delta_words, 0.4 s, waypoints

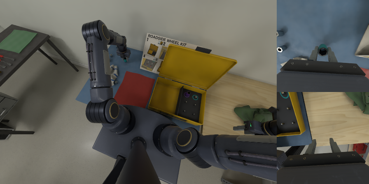R 559 573 16, 0 100 0, 94 0 -34, 46. L -123 735 647, 3 99 10, 97 0 -25, 31. Base. Head 21 67. Camera 785, 0 92 39, 100 0 0

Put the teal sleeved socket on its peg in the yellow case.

R right 1 down 1 cw 1 L right 34 up 83 near 37 tipaway 0 close 31 B500500500
